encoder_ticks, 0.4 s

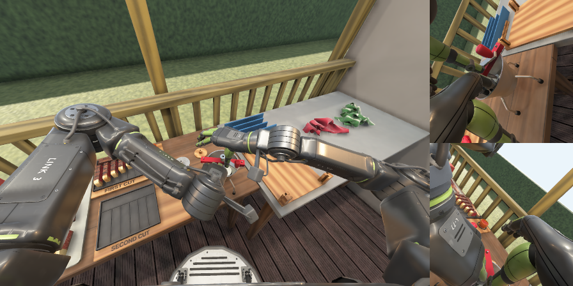R joints 63 46 -65 130 -125 46 -155, 408 -1 191, 23 37 -90, 45 78 43, 96, tips 15 -12 123, 21 104 125, 4 107 125, -13 107 122, -27 103 103. L joints 91 13 -103 134 44 -98 95, 334 0 106, 13 20 -97, -91 40 -4, 96, tips 15 12 123, 21 -101 126, 4 -106 125, -13 -106 121, -28 -104 102. Torso joints 285. Base. Camera 102 -2 561, 69 -1 -72, -2 -100 0
2760,2573,1310,3524,628,2574,279,96,15,-12,123,21,104,125,4,107,125,-13,107,122,-27,103,103,3086,2195,871,3576,2553,935,3125,96,15,12,123,21,-101,126,4,-106,125,-13,-106,121,-28,-104,102,285,0,0,2048

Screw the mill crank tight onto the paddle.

2767,2608,1297,3465,711,2513,181,96,15,-12,123,21,106,124,4,106,125,-13,107,122,-28,104,102,3091,2197,879,3579,2562,931,3123,96,15,12,123,21,-106,125,4,-106,125,-13,-106,121,-28,-104,103,285,0,0,2048
